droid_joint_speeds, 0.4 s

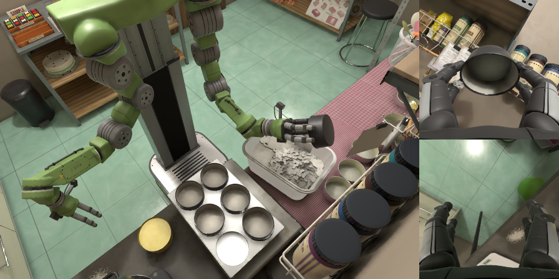R joints 70 -18 73 58 120 148 13, 217 -576 97, 0 0 -100, 81 59 0, 126, tips 18 -74 147, 18 74 147, -18 74 147, -18 -74 147. L joints -16 -11 30 90 63 41 27, 636 186 349, 84 34 42, 8 -84 53, 88, tips 19 54 147, 18 -50 147, -18 -53 147, -18 56 146. Torso joints 631. Base. Camera 838 -343 1032, -48 31 -82, 63 77 -8

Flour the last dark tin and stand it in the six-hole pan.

[0.00, 0.00, 0.00, 0.00, 0.00, 0.00, 0.00, 0.00, 0.000, 0.000, 0.000, 0.000, 0.000, 0.000, 0.000, 0.000, 0.000, 0.000, 0.000, 0.000, -0.28, -0.20, 0.79, -0.11, 1.76, 0.64, -1.13, 0.42, 0.000, 0.000, 0.000, 0.000, 0.000, 0.000, 0.000, 0.000, 0.000, 0.000, 0.000, 0.000, 0.000, 0.000, 0.000, 0.000]
